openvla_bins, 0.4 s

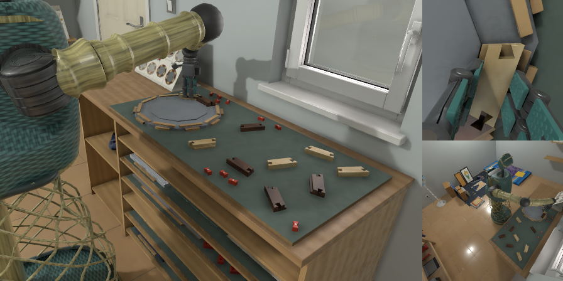R -103 -229 1653, -5 89 46, 26 -44 86, 33. Base. Camera 625, 5 -88 -46

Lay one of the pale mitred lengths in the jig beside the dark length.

128 130 129 128 128 128 124 128 128 128
